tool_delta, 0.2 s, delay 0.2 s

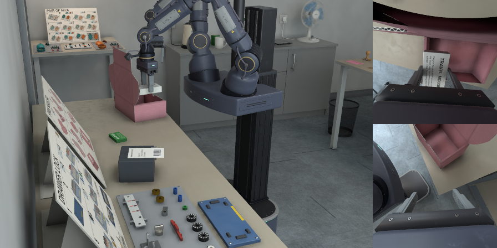R -168 478 2156, 0 89 -46, -100 0 -1, 90. L -164 521 1817, 0 100 -1, -51 1 86, 56. Base. Camera 659, 0 35 93, 100 -1 0

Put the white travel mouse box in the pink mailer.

R500500500 L507540521499500501489 B500500500
